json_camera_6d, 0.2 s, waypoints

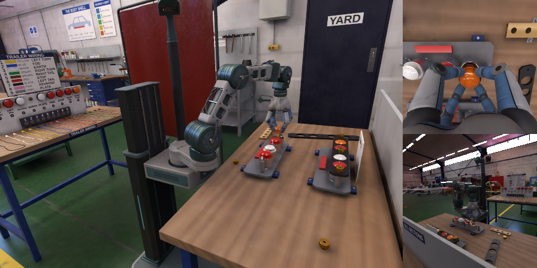R 384 -33 1154, 7 94 35, 96 -15 22, 38, tips 0 -28 156, 28 0 157, 0 29 157, -28 0 157. Base. Camera 524, -7 -93 -35
{"arm": {"position": [0.384, -0.033, 1.154], "rotation": [-0.261, -0.318, 0.911, 0.963, -0.154, 0.222], "gripper": 0.038, "thumb": [0.000, -0.028, 0.156], "index": [0.028, 0.000, 0.157], "middle": [0.000, 0.029, 0.157], "ring": [-0.028, 0.000, 0.157]}, "base": [0.000, 0.000, 0.000]}

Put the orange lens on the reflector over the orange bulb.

{"arm": {"position": [0.385, -0.017, 1.159], "rotation": [-0.261, -0.318, 0.911, 0.963, -0.153, 0.222], "gripper": 0.023, "thumb": [0.000, -0.018, 0.152], "index": [0.011, 0.000, 0.149], "middle": [0.000, 0.012, 0.149], "ring": [-0.011, 0.000, 0.149]}, "base": [0.000, 0.000, 0.000]}
